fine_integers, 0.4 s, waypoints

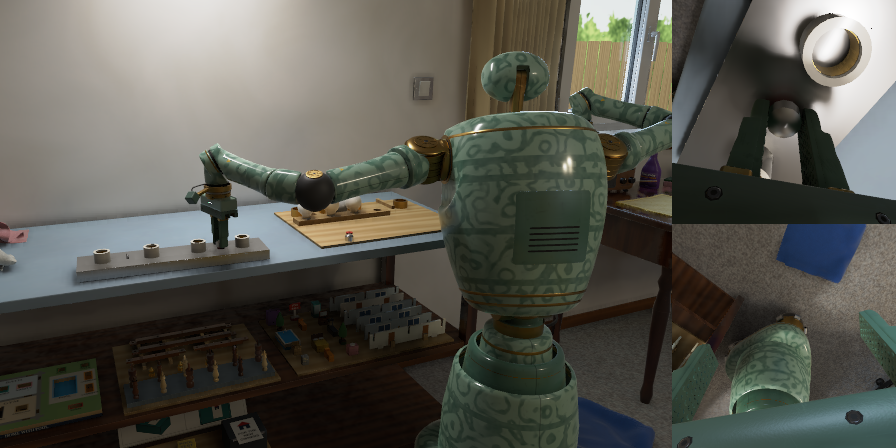R 459 -369 171, 0 1 -100, -33 -94 -1, 110. L 171 757 48, 0 0 -100, 84 54 0, 24. Base. Camera -1302 655 522, 95 -13 -28, -13 -99 1
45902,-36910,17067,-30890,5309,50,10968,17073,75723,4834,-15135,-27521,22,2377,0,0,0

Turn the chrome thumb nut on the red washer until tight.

45922,-36903,17070,-30894,5311,53,11000,17024,75771,4795,-26129,-17428,15,0,-9,14,4
